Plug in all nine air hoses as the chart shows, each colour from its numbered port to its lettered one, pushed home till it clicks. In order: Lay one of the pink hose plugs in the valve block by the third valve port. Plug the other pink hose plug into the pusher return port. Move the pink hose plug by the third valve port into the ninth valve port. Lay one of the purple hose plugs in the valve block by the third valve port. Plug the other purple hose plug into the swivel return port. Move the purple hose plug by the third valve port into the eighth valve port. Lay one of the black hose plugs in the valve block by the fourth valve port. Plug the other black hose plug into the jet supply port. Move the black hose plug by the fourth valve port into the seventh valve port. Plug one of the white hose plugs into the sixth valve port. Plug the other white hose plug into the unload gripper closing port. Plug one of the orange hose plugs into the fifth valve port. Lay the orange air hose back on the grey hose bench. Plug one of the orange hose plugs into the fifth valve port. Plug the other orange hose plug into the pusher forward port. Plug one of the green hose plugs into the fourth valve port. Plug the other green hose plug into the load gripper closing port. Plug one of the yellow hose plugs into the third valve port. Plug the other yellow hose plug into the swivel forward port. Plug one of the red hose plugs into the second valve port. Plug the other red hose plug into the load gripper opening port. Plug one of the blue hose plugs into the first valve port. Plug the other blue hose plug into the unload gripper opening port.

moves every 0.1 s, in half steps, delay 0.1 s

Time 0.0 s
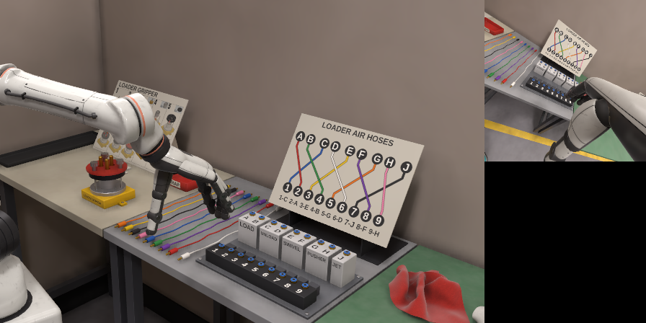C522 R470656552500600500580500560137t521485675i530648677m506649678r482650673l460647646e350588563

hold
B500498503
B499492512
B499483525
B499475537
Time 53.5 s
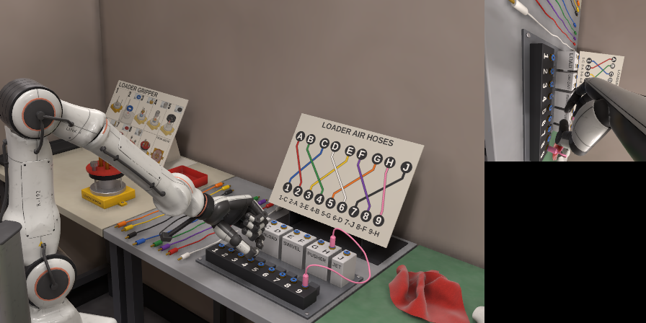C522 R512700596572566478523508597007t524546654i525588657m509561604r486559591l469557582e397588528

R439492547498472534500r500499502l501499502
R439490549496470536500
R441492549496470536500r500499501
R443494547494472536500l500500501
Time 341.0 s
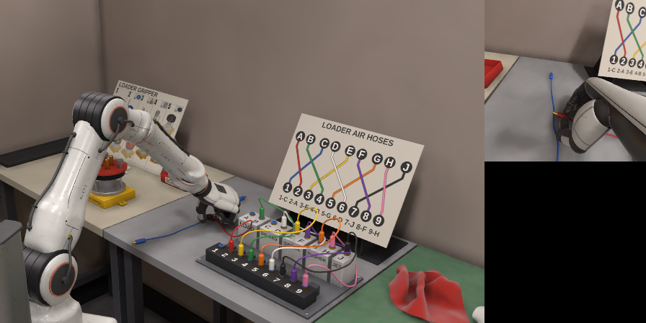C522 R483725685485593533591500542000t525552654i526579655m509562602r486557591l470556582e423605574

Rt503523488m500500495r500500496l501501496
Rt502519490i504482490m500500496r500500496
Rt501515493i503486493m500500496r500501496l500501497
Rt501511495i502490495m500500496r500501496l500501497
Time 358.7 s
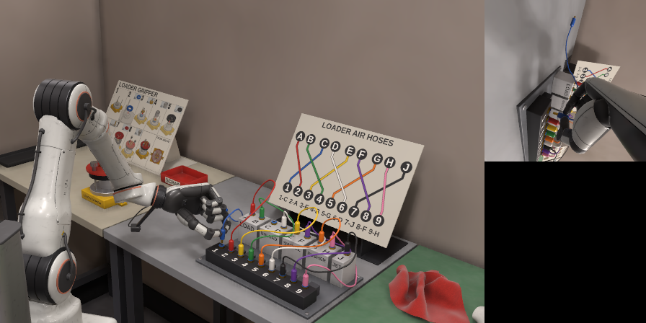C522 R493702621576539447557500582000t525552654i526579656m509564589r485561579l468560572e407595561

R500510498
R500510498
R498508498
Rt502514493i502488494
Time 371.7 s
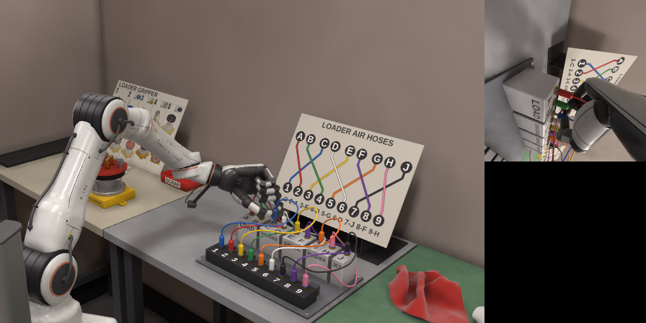C522 R529694638570539440565500576000t524553655i526579657m509564589r485562580l469559572e423606576

R500504496500500498500
R498506496504500496500
R496508496506500496500
R496512496
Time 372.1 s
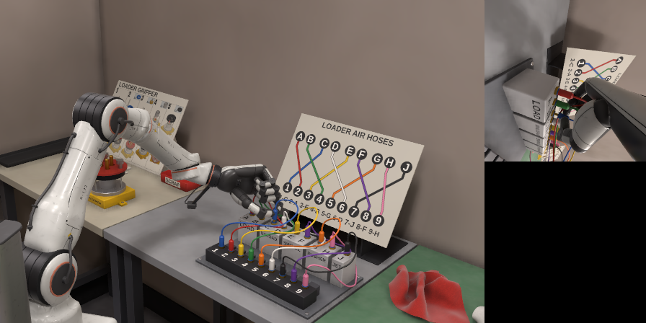C522 R528694638570540441565497576000t524553655i526579658m509564589r485562580l469559572e423606575

R496516496500500498500
R496518496
R496520496
R498522494
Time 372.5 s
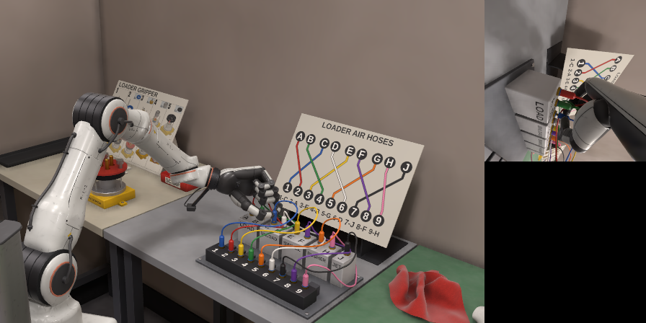C522 R528696638571540442565495576000t523553655i526579658m509564589r485562580l469559572e423606576

R498526494
R498528494
R498530492
R498524492
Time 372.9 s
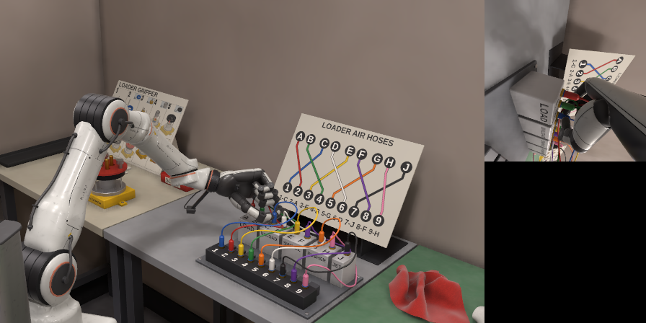C522 R528697638571540442565495576000t521554655i526579658m509564589r485562580l469559572e423607576

hold
hold
R498512496i506473482
R498500498t507520488i505479485m500499502r500499501l501499501
R498498498t504503497i501497494m500499508r500500505l501499502
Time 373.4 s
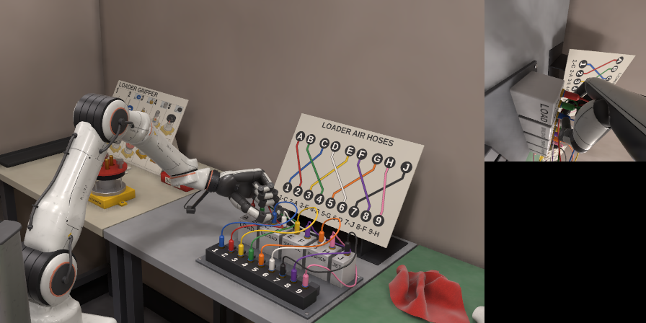C522 R528697638571540442565495576000t521554655i526579658m509564589r485561580l469559573e423607576

R496496500t502486501i498515498m499498515r500497511l502496508
R484482508t502481500i498520499r500498507l501498507
R474462516t500480501i497519501m500500509r500499504l500499505
R474436516t500491500i499508500m500501506r500500503l500500502
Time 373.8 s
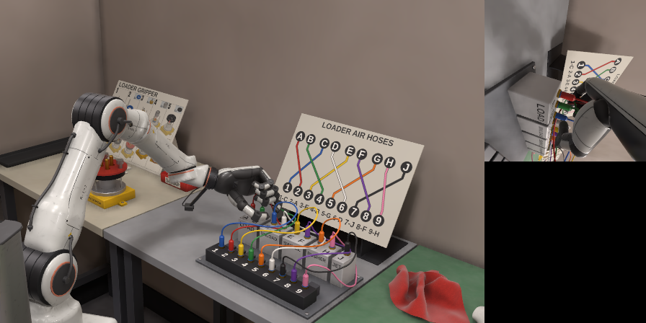C522 R525693640571539441565496576023t524536655i524598656m509562604r485559589l469556580e421606576

R472418514t500498500i500501500m500501503l500500502
R450416517i500498500m500500501r500500503l501500502
R430430523m500500499r500499502l501500503
R418444529
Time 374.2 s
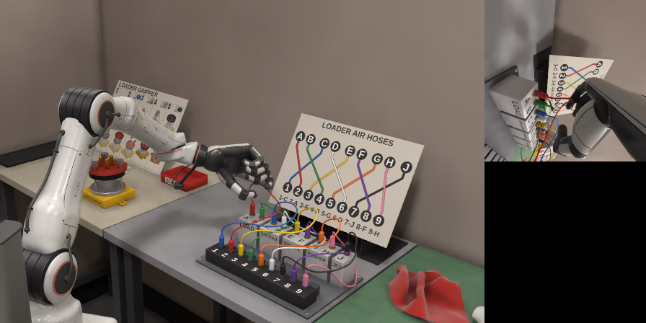C522 R515677644571539442565496576026t524534655i523599656m509562607r486558593l470556583e414601571

R416458529m500500499r500499501
R426472523498502500500
R438478519
R450482515
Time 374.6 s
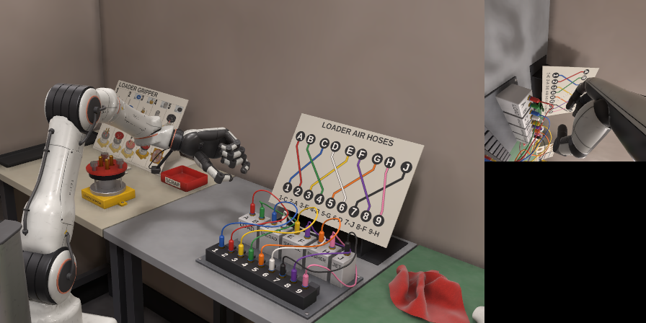C522 R499670650571539441565496576025t524534655i524599656m509562606r486558594l470556584e408599570

R462486510
R480494504
R494498500
hold
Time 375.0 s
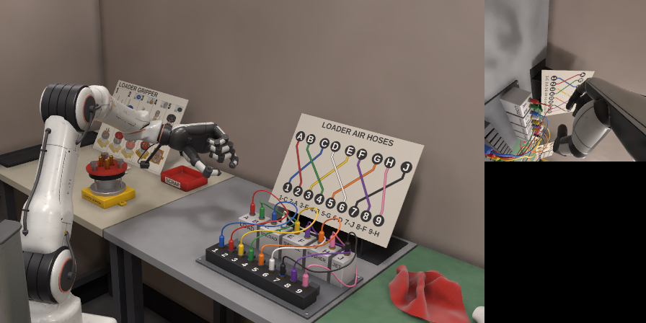C522 R494668652571539441565496576025t524534655i524599656m509562606r486558594l470556584e407599571

hold
hold
hold
hold
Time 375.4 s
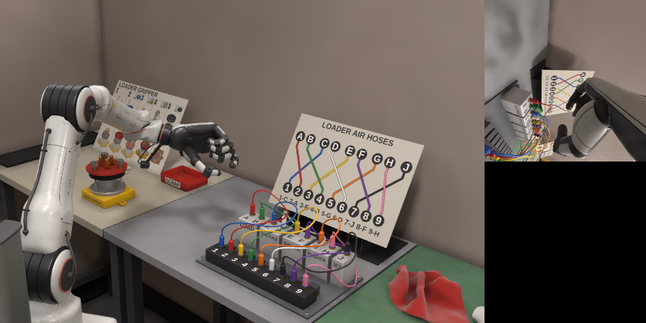C522 R494668652571539441565496576025t524534655i524599656m509562606r486558594l470556584e407599571

hold
hold
hold
hold
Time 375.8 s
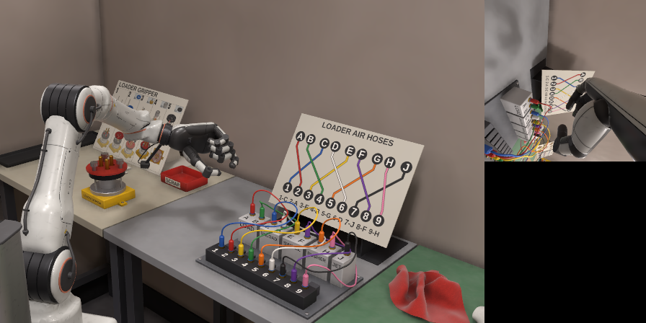C522 R494668652571539441565496576025t524534655i524599656m509562606r486558594l470556584e407599571

done
